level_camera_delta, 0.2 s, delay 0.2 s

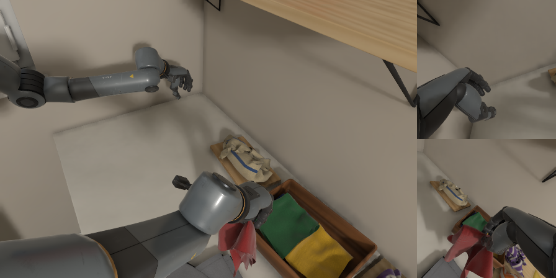R 96 524 368, 9 99 8, 73 -12 68, 0, tips 17 42 121, 24 57 124, 6 58 125, -13 52 121. L -82 556 948, 13 98 17, -57 21 -79, 36, tips 17 -20 124, 26 -73 125, 6 -74 124, -15 -74 121. Camera 740, 2 64 77, 100 -3 0

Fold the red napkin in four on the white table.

R539501469500508499501t502514494i499489496m500495497r500500500 L500500500500500500501t500500500i500500500m500501500r500499500
